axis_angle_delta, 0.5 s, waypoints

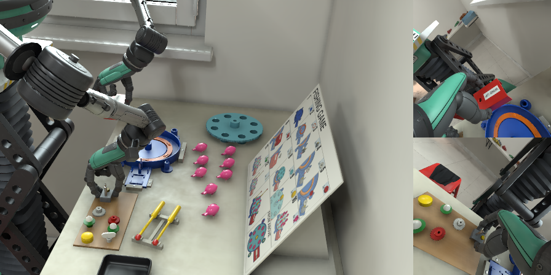R 257 -74 803, 1 1 -100, -100 -6 -1, 24, tips 15 25 125, 24 65 126, 6 65 125, -10 40 66, -21 39 60. L 208 167 915, 0 -1 -100, 100 5 0, 47, tips 15 -15 124, 24 -77 125, 6 -77 125, -10 -42 56, -22 -42 51. Base. Camera 597 -1025 1549, -9 86 -51, 99 14 5

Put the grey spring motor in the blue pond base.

right position: 0.3 0.5 1.0; gripper: 0.7; thumb: 0.1 1.3 -0.3; index: -0.1 -0.7 -0.2; middle: 0.0 -0.4 -0.2; ring: 0.0 0.0 -0.3; little: 0.0 0.0 -0.3
left position: 0.0 0.0 0.0; gripper: 3.2; thumb: 0.2 -2.2 -0.4; index: -0.1 1.1 -0.2; middle: 0.0 1.1 -0.2; ring: 0.0 0.1 0.1; little: 0.0 0.0 0.0
base: 0.0 0.0 0.0
